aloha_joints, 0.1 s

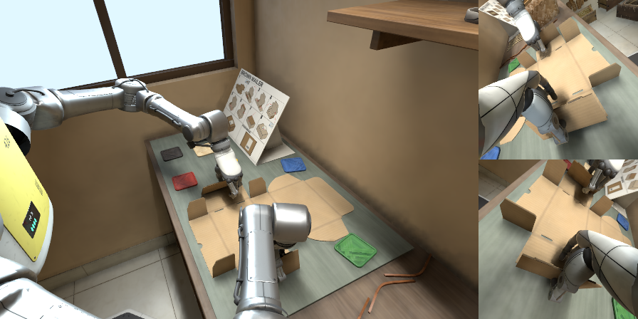R joints 56 53 -69 106 78 -61 -19, 590 -182 22, -5 -27 -96, 16 95 -28, 27, tips 14 19 122, 17 78 123, 6 47 80, -11 44 71. L joints 59 52 -69 109 80 -59 -14, 588 132 58, -4 18 -98, -17 97 19, 31, tips 14 -17 123, 17 -80 123, 7 -47 80, -11 -44 72. Torso joints 729. Base. Camera 362 -557 690, 31 76 -58, 91 -42 -6
[1.029, 0.906, -1.197, 1.910, 1.388, -1.025, -0.247, 0.29, 0.014, -0.017, 0.123, 0.017, -0.080, 0.123, 0.007, -0.047, 0.080, -0.011, -0.044, 0.072, 0.977, 0.929, -1.210, 1.857, 1.359, -1.063, -0.329, 0.26, 0.014, 0.019, 0.122, 0.017, 0.078, 0.123, 0.006, 0.047, 0.080, -0.011, 0.044, 0.071, 0.729, 0.000, 0.000, 0.000]

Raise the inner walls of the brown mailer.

[0.958, 0.934, -1.139, 1.922, 1.428, -0.906, -0.315, 0.19, 0.016, -0.028, 0.121, 0.017, -0.080, 0.123, 0.007, -0.047, 0.080, -0.011, -0.043, 0.070, 0.976, 0.927, -1.212, 1.855, 1.359, -1.064, -0.329, 0.27, 0.015, 0.021, 0.122, 0.016, 0.083, 0.124, 0.006, 0.047, 0.080, -0.011, 0.044, 0.071, 0.728, 0.000, 0.000, 0.000]
